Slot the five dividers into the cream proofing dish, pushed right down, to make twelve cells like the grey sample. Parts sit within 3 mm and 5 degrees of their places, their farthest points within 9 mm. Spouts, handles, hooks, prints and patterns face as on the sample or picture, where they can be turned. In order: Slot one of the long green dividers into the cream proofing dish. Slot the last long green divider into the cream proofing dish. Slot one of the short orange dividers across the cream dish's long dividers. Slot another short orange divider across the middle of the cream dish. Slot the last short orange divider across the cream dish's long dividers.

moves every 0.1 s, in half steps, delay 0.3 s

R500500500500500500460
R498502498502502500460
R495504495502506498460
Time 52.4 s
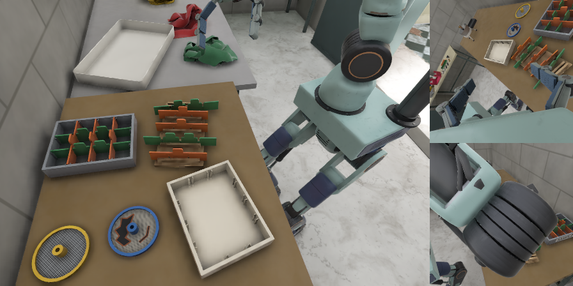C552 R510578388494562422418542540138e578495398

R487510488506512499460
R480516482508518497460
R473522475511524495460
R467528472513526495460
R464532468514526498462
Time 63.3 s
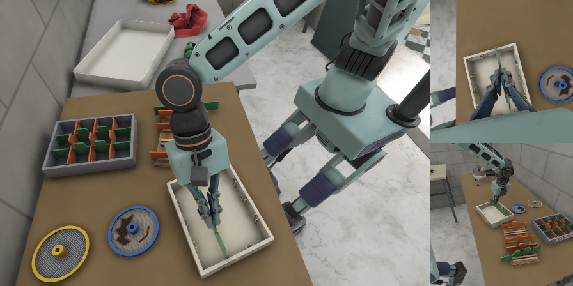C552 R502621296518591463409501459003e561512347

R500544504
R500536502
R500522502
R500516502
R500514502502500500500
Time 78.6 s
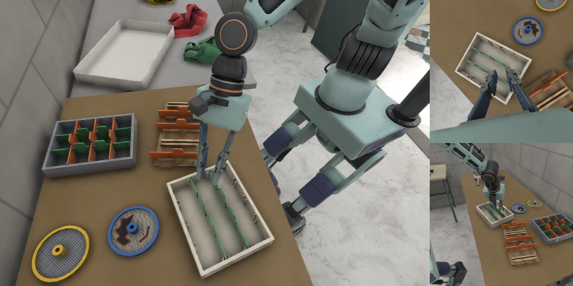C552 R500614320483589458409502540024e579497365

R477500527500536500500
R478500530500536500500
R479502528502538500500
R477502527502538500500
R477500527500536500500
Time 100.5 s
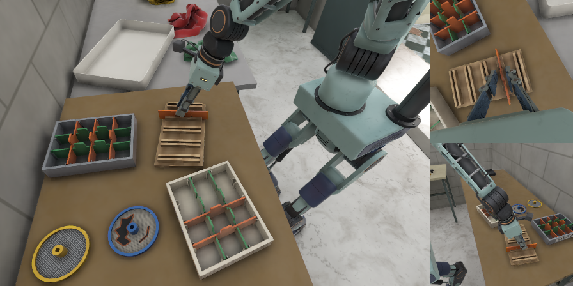C552 R480627383456590501502500600024e569505353

R500500500500500500476
hold
hold
hold
hold
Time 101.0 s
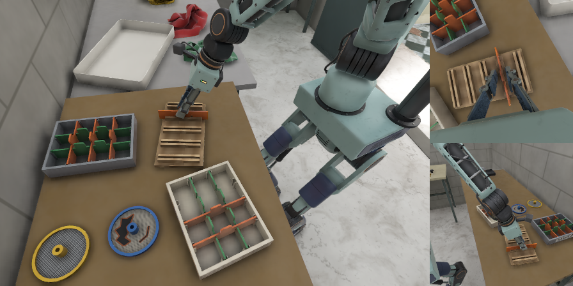C552 R480628383456590500502500600021e568505353

hold
hold
hold
hold
hold
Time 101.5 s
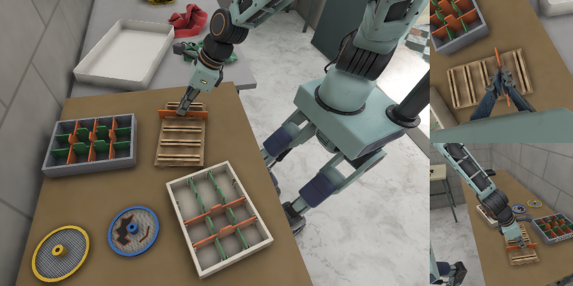C552 R480628383456590500502500600003e568505353

R500480500
R500458500
R503434494500498500500e546488489
R504424486500496500500e554488486
R510442469500492498500
R516474451500490498500
R518492428500486498500
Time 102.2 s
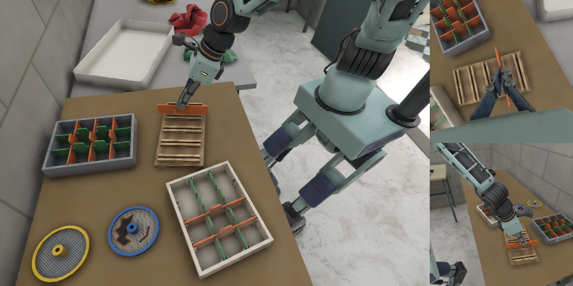C552 R481620383456590500501500600003e574503352

R525498410500484498500
R529500403500484498500
R530502397500482498500
R530500397500482498500
R530500395498482496500
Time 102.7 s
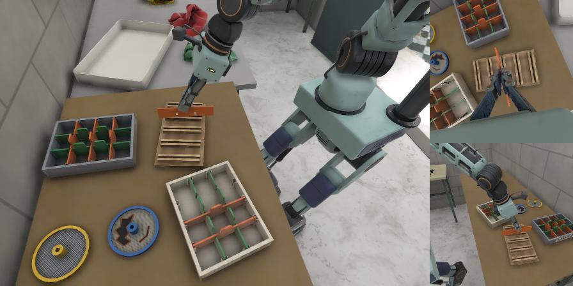C552 R485612368458591496490500600003e586503348

R530500395498482496500
R530500399498482498500
R529500403498482498500
R527500410500484498500
R520502430500486498500
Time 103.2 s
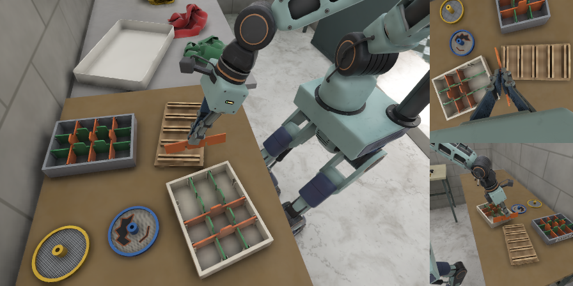C552 R493612340461592490474500597003e597506340

R516502448498488498500
R510506469498492498500
R504510486498496500500
R500510496
R500506502
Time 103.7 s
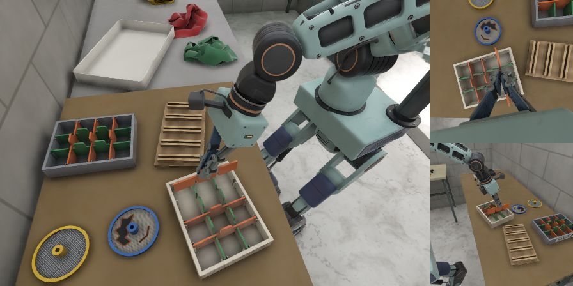C552 R499612318465592485461500592003e603509336

hold
hold
R500500500
hold
R500502500
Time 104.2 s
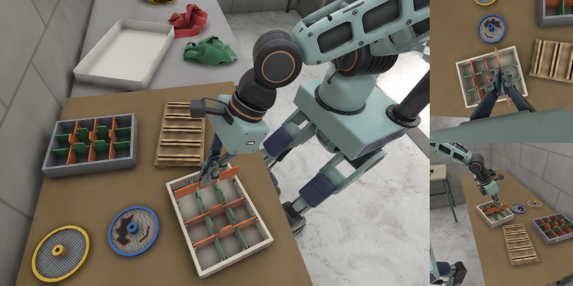C552 R500614317465592483459501591003e602509336

R498516500502500498500
R498530502
R498528500
R500520500
R498514500
R496514500500498502500
R498514500498498504500
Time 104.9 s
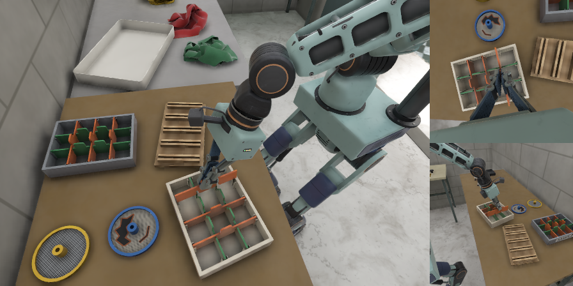C552 R499619317466593484460501591003e600510334

R502518498497500506500
R506530501497500506500
R506542501497500506500
R504542502
R502534502
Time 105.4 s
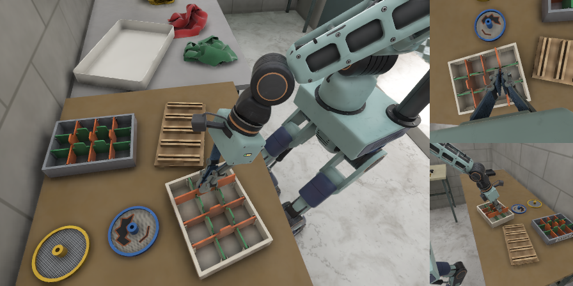C552 R499623317462591483459500591003e598510335

R502520500
hold
R504514500
hold
R504514500502500498510
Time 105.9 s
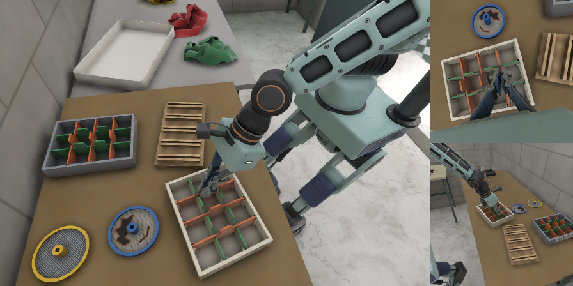C552 R499629317460590481459501591003e593509336

R504508500502500498509
R498494498
hold
hold
hold
hold
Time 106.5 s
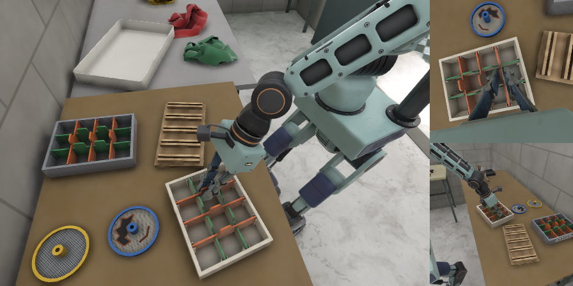C552 R500630317461590482459500591015e594510335

hold
hold
Re505506493
Re515516478
Re522526466
Re525532461
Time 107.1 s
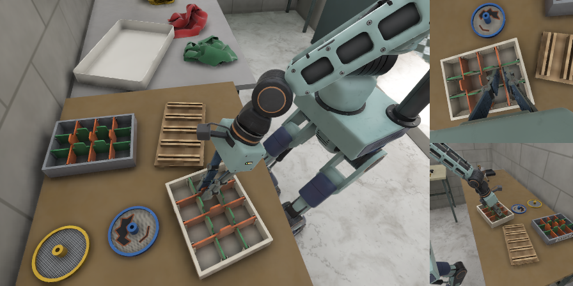C552 R500629317460590482459500591015e594509335

R500500500500500500516e527536461
R500488500e523522476
R500474500e521502496
R508446503e530486516
R517422508e549480528
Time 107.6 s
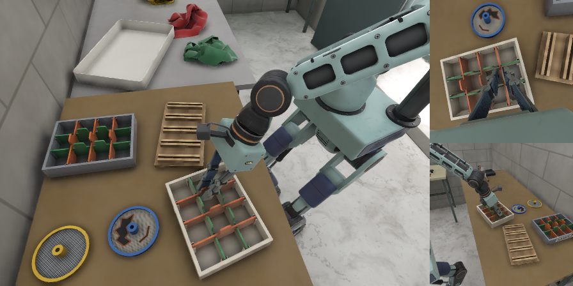C552 R500629317461590482459500591021e600516327

R531408514e564478536
R542410521e574484537
R540428519
R529452513
R513478508
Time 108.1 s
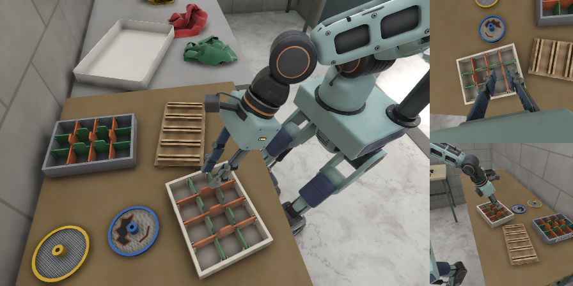C552 R504611319460590482459500591031e611513331

hold
hold
R500500500
hold
hold
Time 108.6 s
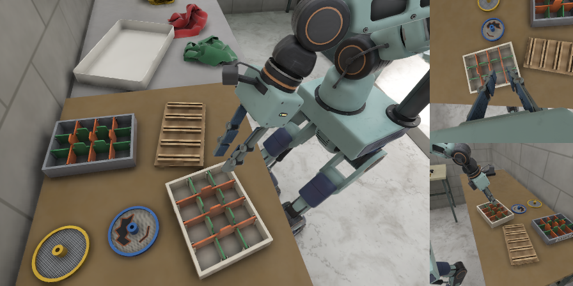C552 R510602321461590482459500591031e621512336

hold
hold
hold
hold
hold
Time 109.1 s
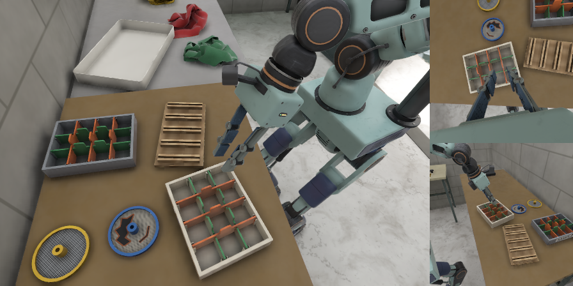C552 R510602321461590482459500591031e621512336

hold
hold
hold
hold
hold
